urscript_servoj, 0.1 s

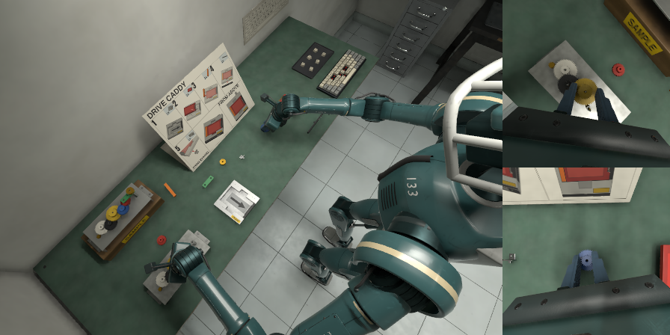R joints 46 16 -50 72 -148 72 25, 609 -107 32, 42 10 -90, 25 -97 1, 21. L joints 29 63 -33 84 -134 67 50, 514 528 75, 38 27 -89, 59 -81 1, 35. Torso joints 433. Base. Camera 267 402 961, 26 -31 -91, -79 -62 -2
servoj([0.8030, 0.2874, -0.8775, 1.2570, -2.5842, 1.2498, 0.4291]) # right
rq_move(207) # right
servoj([0.5023, 1.1002, -0.5714, 1.4710, -2.3341, 1.1774, 0.8743]) # left
rq_move(174) # left
set_torso([0.433])
set_base([0.000, 0.000, 0.0000])

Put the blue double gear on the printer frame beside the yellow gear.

servoj([0.8153, 0.3147, -0.8356, 1.3413, -2.5672, 1.3362, 0.4199]) # right
rq_move(233) # right
servoj([0.5514, 1.1208, -0.5587, 1.5293, -2.3081, 1.2598, 0.8702]) # left
